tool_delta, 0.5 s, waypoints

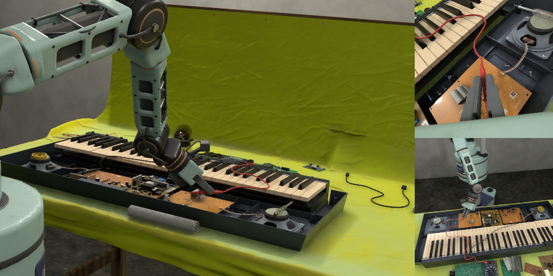R 46 516 1534, 69 67 27, 36 0 -93, 8. Camera 1315, 1 23 97, 100 -6 0

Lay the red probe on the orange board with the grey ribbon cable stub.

R480500519500500500510
